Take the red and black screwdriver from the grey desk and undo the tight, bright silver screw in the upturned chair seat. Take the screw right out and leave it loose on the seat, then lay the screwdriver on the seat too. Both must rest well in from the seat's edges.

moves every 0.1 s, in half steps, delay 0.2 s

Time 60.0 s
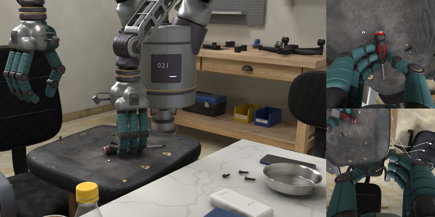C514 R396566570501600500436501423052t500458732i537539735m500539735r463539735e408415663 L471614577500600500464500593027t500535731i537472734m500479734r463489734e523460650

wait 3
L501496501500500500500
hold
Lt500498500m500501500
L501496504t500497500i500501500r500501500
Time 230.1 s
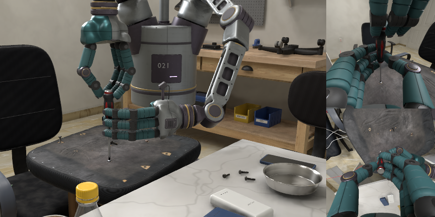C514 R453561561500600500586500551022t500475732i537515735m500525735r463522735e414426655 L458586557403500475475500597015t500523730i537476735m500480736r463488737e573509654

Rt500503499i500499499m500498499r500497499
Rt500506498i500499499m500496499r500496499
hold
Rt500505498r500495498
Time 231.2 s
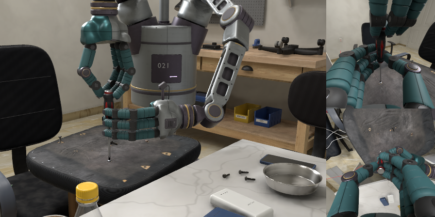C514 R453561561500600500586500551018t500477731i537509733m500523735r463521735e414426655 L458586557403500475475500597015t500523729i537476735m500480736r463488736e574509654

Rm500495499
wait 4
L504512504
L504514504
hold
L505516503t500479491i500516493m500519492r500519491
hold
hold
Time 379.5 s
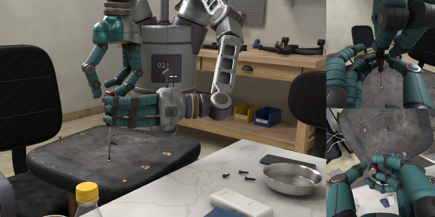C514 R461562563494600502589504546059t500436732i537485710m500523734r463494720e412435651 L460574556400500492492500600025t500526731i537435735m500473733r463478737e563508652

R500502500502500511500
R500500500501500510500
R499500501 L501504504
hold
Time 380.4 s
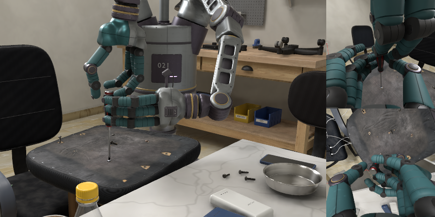C514 R461563562485599504588511546058t500436732i537485710m500523734r463493720e419436649 L460574556400500493493500600025t500526731i537435735m500474733r463479737e563508652

R494496500
R493496498 L505504506
R492494497
R490494498e499516496
R489492497r500495497
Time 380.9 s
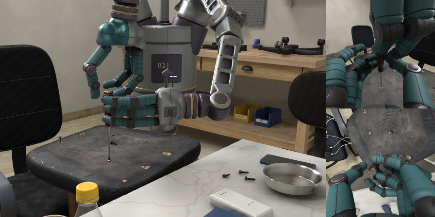C514 R460563562485599504588511547058t500436732i537485710m500523734r463495720e419436649 L460574556400500493493500600025t500526731i537435735m500473733r463479737e563508652

R489492497r500492496
R488492495r500489494
R489494497r500488493
R490494498r500487492
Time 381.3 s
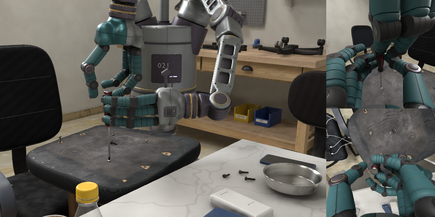C514 R458562561486599504588511547058t500436732i537485710m500523734r463497722e418437649 L459574556400500493493501600025t500526731i537435735m500473733r463479737e563508652

Rr500487491
Rr500491494
Rr500500499
Ri500509508m500509500r500508507
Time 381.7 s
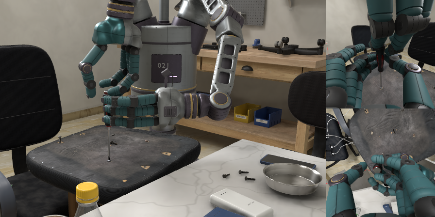C514 R457562560486599504588511547058t500436732i537485710m500523734r463486715e418437649 L460574556400500493493501600025t500527731i537435735m500474733r463479737e563508652

Ri500511508r500513509
Ri500510508m500509500r500514509
Ri500507505m500508500r500514508
Ri500505505r500514508
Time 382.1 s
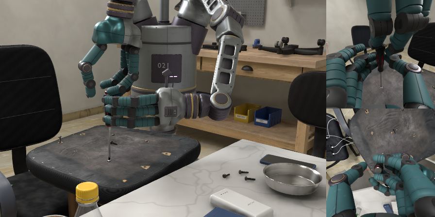C514 R457561560485599503588511546067t500436732i537494718m500531734r463491719e418437649 L460574556400500493493501600025t500527731i537435735m500474733r463479737e563508652

Ri500504504r500514507
Ri500504504r500514507
Ri500504504r500515507
R501500507i500504504r500515507
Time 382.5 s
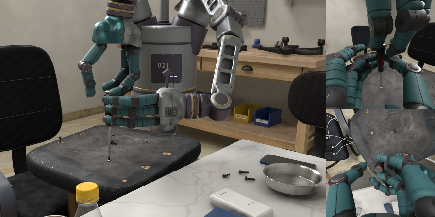C514 R457561560485599503588512546072t500436732i537499723m500536734r463500724e418437649 L460574556400500493493501600025t500528731i537435735m500475733r463479737e563508652

Ri500503503r500515506
Ri500503504r500516506
Ri500504503r500516505
Ri500503502r500514503
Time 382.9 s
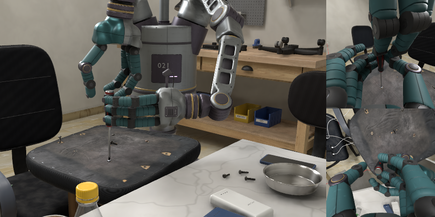C514 R457562560485599504588511546073t500436732i537503727m500536734r463517731e417437649 L460574556400500493493501600025t500527731i537435735m500475733r463479737e563509652

R501496501t500503499i500525505m500498500r500505500
R499496501500500497500t500508500i500524505m500495501r500501500
R497496500497500494500t500512500m500495500
R494494500496500490500t500512500m500495500
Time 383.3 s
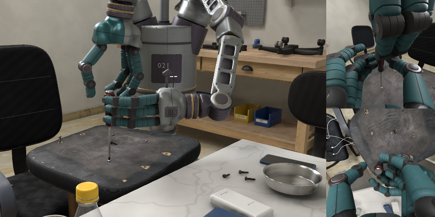C514 R457562560485599504588511546071t500437732i537517732m500536734r463531734e417437649 L460574556400500493493501600025t500527731i537435735m500475733r463479737e563509652

R493494501496500487500t500512500
R492492500496500487500t500513500
R493494498496500487500t500513500
R494494500498500489500t500513500
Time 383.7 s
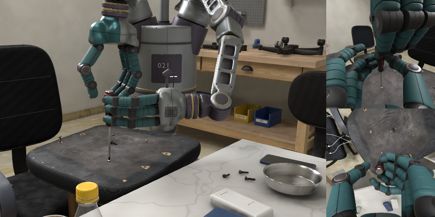C514 R456562560493600502589506546052t500450732i537530735m500530735r463530735e411436652 L460574556400500493493501600025t500527731i537435735m500475733r463479737e563509652

R494494500498500491500t500503499i500499499m500499499r500499499
Rt500508497i500495498m500495498r500495498
Rt500505500i500501500m500500501r500500499
Rt500506499i500499500m500499500r500498500
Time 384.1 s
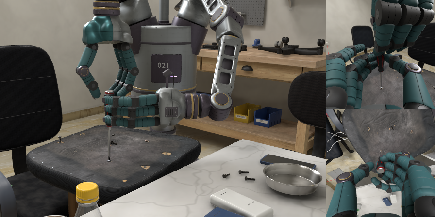C514 R454561559500600500589500546039t500462732i537529734m500529734r463529734e406436654 L460574556400500493493500600025t500527731i537435735m500475733r463479737e563509652

Rt500511497i500496499m500496499r500496499
Rt500500501i500502501m500501500r500502501
Rt500499502
Rt500496502i500504501
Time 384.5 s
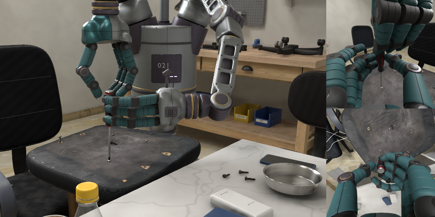C514 R454561559500600500589500546027t500471730i537526733m500526733r463526733e406436654 L460574556400500493493501600025t500527731i537435735m500475733r463479737e563509652

R501498504499500496500
R500500506499500493500
hold
R501498504500500497500
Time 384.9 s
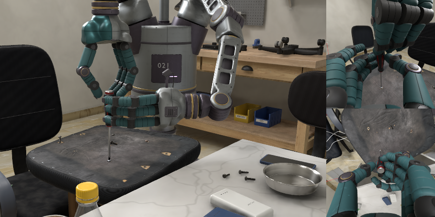C514 R454561560501600499589499546033t500468732i537530734m500529734r463530734e404436654 L460574556400500493493501600025t500527731i537435735m500475733r463479737e563509652

R503496503
hold
hold
hold
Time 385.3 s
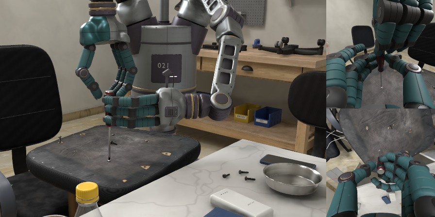C514 R454561560504600499589497546034t500467732i537530734m500529734r463530734e403437655 L460574556400500493493501600025t500527731i537435735m500475733r463479737e563509652

Rt500519496r500484494
Rt500529487r500484495
Rt500529486r500485494
Rt500528484r500485493
Rt500527483r500485493
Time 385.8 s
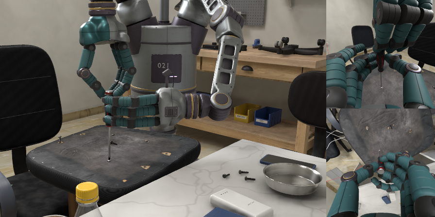C514 R454561560503600499589497546017t500484726i537530734m500529734r463521732e403437655 L460574556400500493493501600025t500527731i537435735m500475733r463479737e563509652

Rt500526482
Rt500526482r500483494
Rt500525481
hold
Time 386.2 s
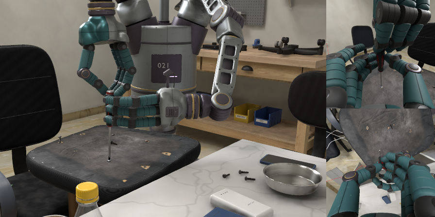C514 R454561560504600499589497546009t500493720i537530734m500530734r463525732e403437655 L461574556400500493493501600024t500527731i537435735m500475733r463479737e563509652

hold
Rt500512500r500484494
Rt500513499 L496504504
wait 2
Rt500512496
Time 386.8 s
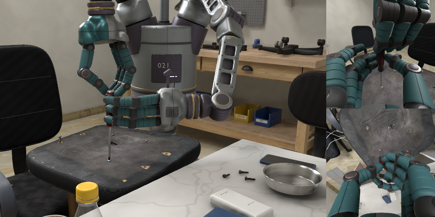C514 R454561560503600499589498546007t500494724i537530734m500530734r463526733e403436655 L461574556400500493493501600024t500527731i537435735m500475733r463479737e563509652

hold
Rt500512497r500484494
hold
hold
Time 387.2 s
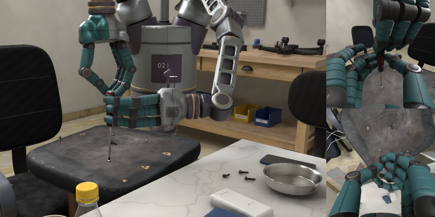C514 R453560559503600499589498546006t500496725i537530734m500530734r463527733e403436655 L461574556400500493493501600024t500527731i537435735m500475733r463479737e563509652

hold
R508502506t500508497r500487495
R508500506t500503499r500496499
Rt500499500m500501500r500501500
Rt500499500i500502500m500502500r500502500
Rt500498500i500503500m500503500r500502500
Rt500498499i500504500m500503500r500503500
Rt500492501i500506500m500506500r500507500
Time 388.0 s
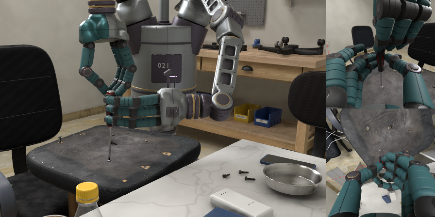C514 R454560560503600499589497546010t500493726i537531734m500531735r463529734e403436655 L461574556400500493493501600024t500527731i537435735m500475733r463479737e563509652

Rt500479503i500504500m500504500
Rt500473505i500501500m500501500r500504501
Rt500473505i500498500m500498500r500500501
R501498501t500486503i500496500m500496500r500497501
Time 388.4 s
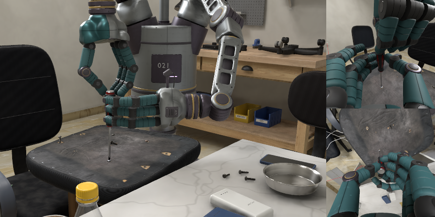C514 R454561560504600499589497546032t500476729i537536734m500536735r463535734e403436655 L460574556400500493493500600025t500527731i537435735m500475733r463479737e563509652

R501498501t500498501i500495500m500495500r500496500
R501500501t500504501i500496500r500495500
R501500501i500497500r500497500
hold
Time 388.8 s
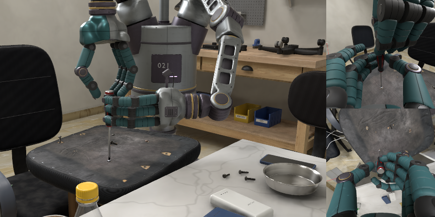C514 R454561560504600499589497546038t500465732i537531734m500531735r463532735e403436655 L460574556400500493493500600025t500527731i537435735m500475733r463479737e563509652

hold
Rt500501500
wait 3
R503494500
hold
R503494503
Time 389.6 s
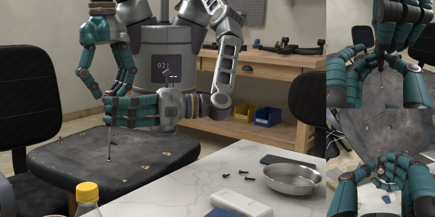C514 R454561560504600499589497546035t500467732i537530734m500530734r463530735e403437655 L460574556400500493493500600025t500527731i537435735m500475733r463479737e563509652

hold
hold
hold
Rt500506500i500495500m500495500r500495500
hold
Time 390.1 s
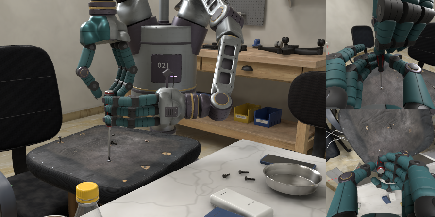C514 R454561560504600499589497546035t500467732i537530734m500530734r463530735e403436655 L460574556400500493493500600025t500527731i537435735m500475733r463479737e563509652

Rt500506500i500495500m500495500r500495500
Rt500506500i500495500m500495500r500495500
Rt500506500i500495500m500495500r500495500
Rt500506500i500495500m500495500r500495500
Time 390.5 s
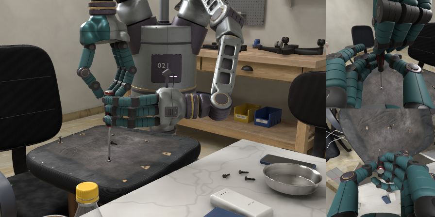C514 R454561560504600499589497546023t500474732i537524734m500525734r463524735e403436655 L460574556400500493493500600025t500527731i537435735m500475733r463479737e563509652

Rt500500499i500495500m500499500r500495500
Rt500499499i500495500r500499500
Ri500495500m500500499
Ri500495500
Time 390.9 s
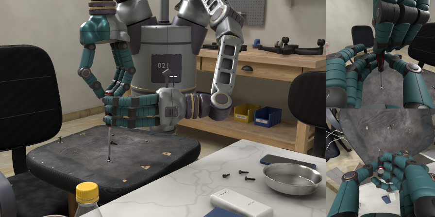C514 R455561560504600499589497546020t500475732i537518735m500523735r463521735e403436655 L460574556400500493493500600025t500527731i537435735m500475733r463479737e563509652

Ri500495500
Ri500495500
Ri500495500
Rt500504499i500499499m500498500r500497499
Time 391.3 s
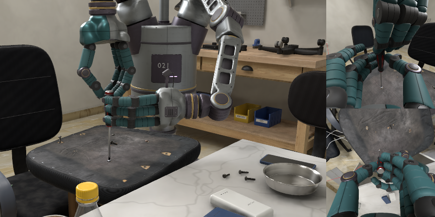C514 R454561560504600499589497546020t500475732i537512735m500523734r463521735e403436655 L460574556400500493493500600025t500527731i537435735m500475733r463479737e563509652

Rt500508497i500498498m500496499r500495498
Rt500512495i500497497m500494498r500493497
Rt500511496i500497499
Rt500507498i500499500
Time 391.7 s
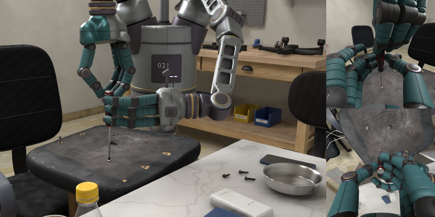C514 R454561560504600499589497546015t500478730i537508732m500522734r463520734e403436655 L460574556400500493493500600025t500527731i537435735m500475733r463479737e563509652

Rt500504499i500501501m500496499r500494499
hold
Rr500494498
Rt500505498i500499500r500494498
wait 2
Rt500503499i500501500m500497499r500496498
Rt500502500i500502501m500498500r500497499
Rt500501500i500503501m500499500
Rt500500501r500497499
R501498499
R504498496
Rt500499500i500501500r500498499
Rm500499500
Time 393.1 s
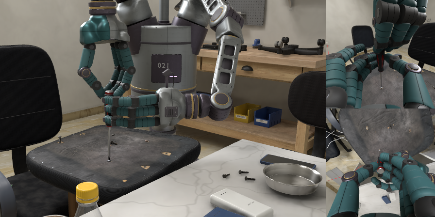C514 R455561559503600499589497546016t500478732i537510734m500522734r463520735e404437654 L460574556400500492492500600025t500527731i537435735m500474733r463479737e563509652

hold
hold
Ri500501501
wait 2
R501496499r500498500
R503496497
Rm500500499
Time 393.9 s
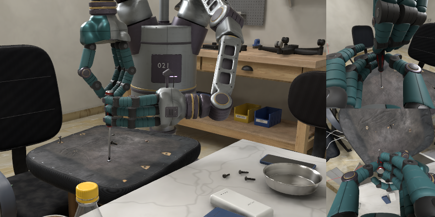C514 R455561559503600500589497546016t500477731i537512735m500522735r463520735e404437654 L460574555400500492492500600025t500527731i537435735m500474733r463479737e563509652

hold
hold
R501496499m500499500
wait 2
R501498499497500497500
R501500499497500494500
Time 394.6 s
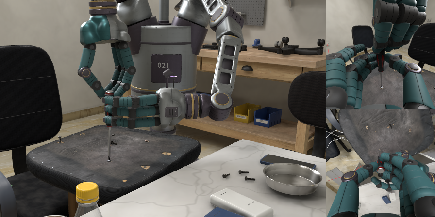C514 R455561559504600500589497546017t500477731i537512735m500522734r463520735e404437654 L460574555400500492492500600025t500527731i537435735m500474733r463479737e563509652

hold
hold
hold
Rt500505499i500497499m500496499r500495498
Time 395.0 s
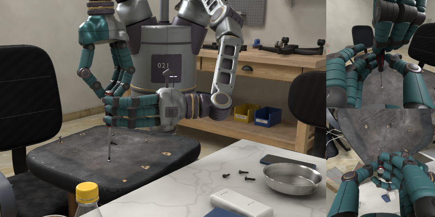C514 R455561559506600499589495546017t500477731i537512735m500522734r463520735e402437655 L460574555400500492492500600025t500527731i537435735m500474733r463479737e563509652

Rt500514495i500492497m500491497r500490496
Rt500523490i500488494m500486495r500485494
Rt500524489i500489495m500484494r500484494
Rt500523489i500492496m500483494r500483493
R503498500t500522490i500496499
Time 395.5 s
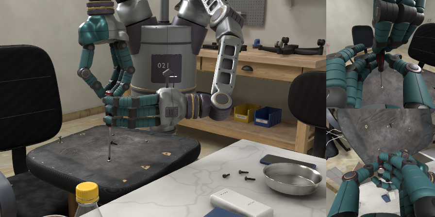C514 R455561559506600499589495546014t500480730i537503731m500522734r463519735e402437655 L461574555400500492492500600025t500527731i537435735m500474733r463479737e563509652

R503498503
R503500506r500482493
R503500506m500482493
hold
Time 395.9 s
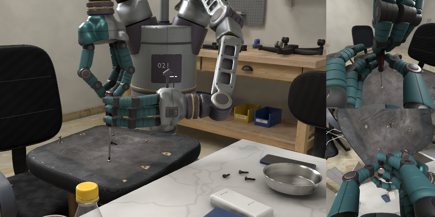C514 R454561559506600499588495546012t500481730i537498729m500522734r463519735e402437655 L461574556400500492492500600025t500527731i537435735m500474733r463479737e563509652

hold
Rm500483494r500485494
hold
Rr500484494
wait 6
Rt500511495m500491497r500492497
Rt500499500m500499500r500499500
Ri500501500m500501500r500501500
R501500501t500499500i500502500m500502500r500502500
Rt500499500i500503500m500503500r500503500
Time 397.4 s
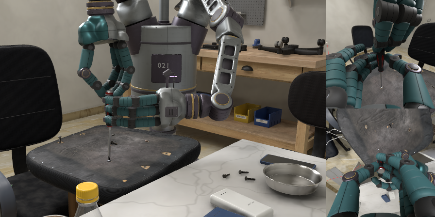C514 R454561560506600499589495546015t500479730i537498729m500523734r463520735e402437656 L460574556400500492492500600025t500527731i537435735m500475733r463479737e563509652

Rt500497500i500504500m500503500r500503500
Rt500489501i500517503m500509500r500509500
Rt500484501i500523504m500510500r500512500
Rt500483501i500524504m500506500r500509499
Rt500493501i500517503m500501500r500503500
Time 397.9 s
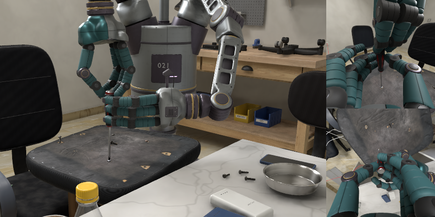C514 R454561560506600499589495546026t500474731i537508730m500529734r463526735e402437655 L460574556400500492492500600025t500527731i537435735m500475733r463479737e563509652

Rt500501501m500497500r500499500
hold
Ri500502501
hold
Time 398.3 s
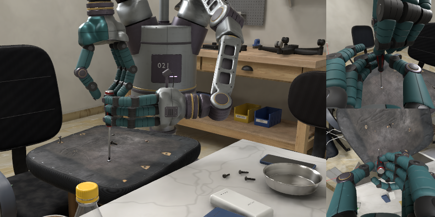C514 R454561559506600499589495546038t500465732i537529734m500531734r463531734e402437655 L460574556400500492492500600025t500527731i537435735m500475733r463479737e563509652

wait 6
Li500512500
Li500512501
Li500516498
Li500516497
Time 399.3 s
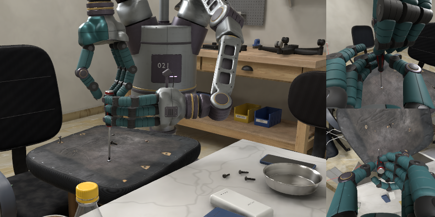C514 R454561559506600499589495546035t500467732i537530735m500530734r463531734e402437655 L460574556400500493493501600025t500527731i537443735m500475733r463479737e563509652

Li500516497
Li500516496
Li500516496
Li500515495
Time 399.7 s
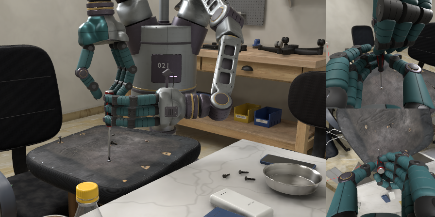C514 R454561559506600499589495546035t500467732i537530735m500530734r463531734e402437655 L460574556400500493493501600025t500527731i537462731m500475733r463479737e563509652

hold
hold
Li500508501
Li500512497
hold
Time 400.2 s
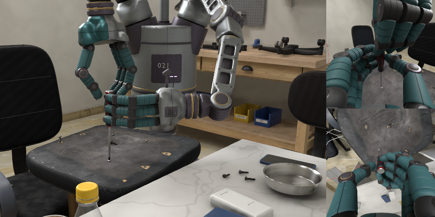C514 R454561559506600499589495546035t500467732i537530735m500530734r463531734e402437655 L460574556400500493493500600025t500528731i537471729m500475733r463479737e563509652

hold
hold
Li500509497
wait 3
Li500512497
Li500514496
hold
hold
Li500512496
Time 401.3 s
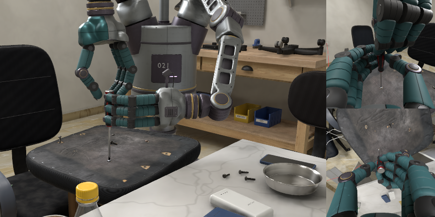C514 R454561559506600499589495546035t500467732i537530735m500530734r463531734e402437655 L460574556400500493493500600025t500529732i537474730m500476732r463480737e563509652

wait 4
R505498506
R508500509500500503500
R508498509
R509496508
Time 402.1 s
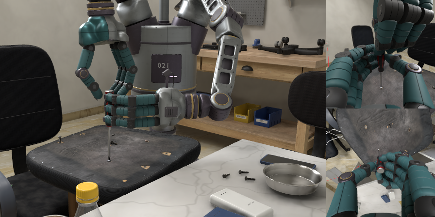C514 R455562560505600499589496546035t500467732i537530735m500530734r463531734e402436655 L460574556400500493493500600025t500529732i537474729m500476732r463480737e563509652

hold
hold
hold
Rt500501500i500497500m500498500r500498500
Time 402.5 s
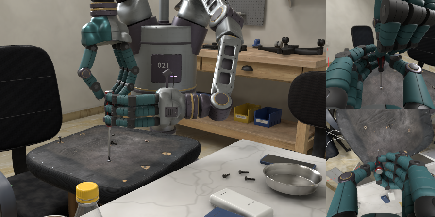C514 R456562561505600499589496546035t500467732i537530735m500530734r463531734e402436655 L460574556400500493493500600025t500529732i537474729m500476732r463480737e563509652

Ri500495500m500495500r500495500
Ri500495500
Ri500495500m500495500r500495500
Ri500495500m500495500r500495500
Ri500495500m500495500r500495500
